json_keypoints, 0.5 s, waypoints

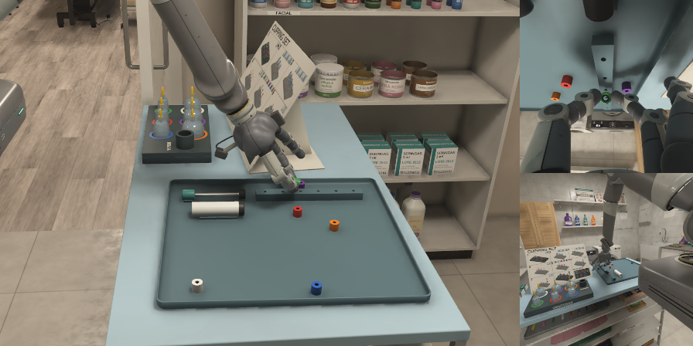R 722 96 53, 58 -3 -82, 8 100 1, 13, tips 0 -20 176, 30 98 175, 0 17 178, -30 98 175. Base. Camera 546 -1118 703, 8 88 -46, 100 -7 3
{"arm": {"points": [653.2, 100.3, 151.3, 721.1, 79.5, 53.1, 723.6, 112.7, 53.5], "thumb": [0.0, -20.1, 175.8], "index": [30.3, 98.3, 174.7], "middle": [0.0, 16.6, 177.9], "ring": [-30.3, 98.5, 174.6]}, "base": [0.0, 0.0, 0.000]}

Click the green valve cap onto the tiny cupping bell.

{"arm": {"points": [650.9, 100.9, 146.1, 718.6, 85.7, 47.7, 720.2, 105.6, 47.7], "thumb": [0.0, -15.0, 173.8], "index": [30.3, 100.1, 173.4], "middle": [0.0, 9.6, 175.4], "ring": [-30.3, 100.2, 173.3]}, "base": [0.1, 0.1, 0.000]}
